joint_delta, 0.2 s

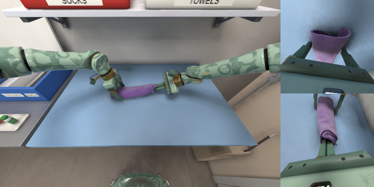R joints 124 32 -143 95 -155 -28 -138, 572 -83 835, 14 79 -60, 88 18 45, 3. L joints 113 33 -113 92 -87 64 -58, 563 110 821, 0 -34 -94, 100 0 0, 97. Torso joints 203. Base. Head 0 50. Camera 205 0 1231, 64 0 -77, 0 -100 0

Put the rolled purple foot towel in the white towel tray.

R500500499500500499501497 L499498500496500500498485 B500500500
